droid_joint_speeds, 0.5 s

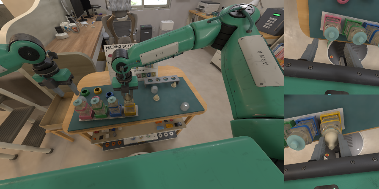R joints 111 16 -106 111 -75 74 -87, 462 15 880, 1 0 -100, -5 -100 0, 30. L joints 103 62 -89 121 101 -97 57, 476 286 937, 0 0 -100, -5 -100 0, 60. Torso joints 491. Base. Camera 131 -10 1278, 64 -10 -76, -15 -99 0

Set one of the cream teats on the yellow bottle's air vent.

[0.00, 0.00, 0.00, 0.00, 0.00, 0.00, 0.00, 0.56, 0.00, 0.00, 0.00, 0.00, 0.00, 0.00, 0.00, 0.45, 0.000, 0.000, 0.000, 0.000]
